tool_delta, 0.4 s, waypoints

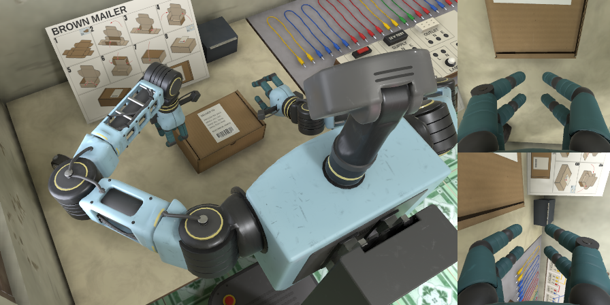R 130 963 788, -48 44 76, -23 -90 37, 30, tips 19 -23 131, 19 23 131, -19 23 131, -19 -23 131. L -121 962 626, 0 100 0, 54 0 -84, 22, tips 18 19 131, 19 -19 131, -19 -19 131, -19 19 131. Base. Camera 1098, 3 86 51, 100 -3 0

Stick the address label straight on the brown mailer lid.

done
